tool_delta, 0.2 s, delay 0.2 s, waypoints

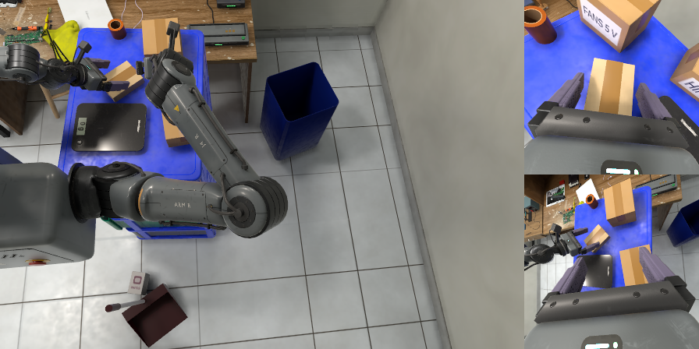R -203 836 584, -31 77 55, 95 24 20, 94. L -400 1063 709, 53 69 49, 68 0 -73, 94. Base. Camera 2149, 7 94 34, 100 -7 0

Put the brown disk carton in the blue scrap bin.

R500500500 L499502505500498499500
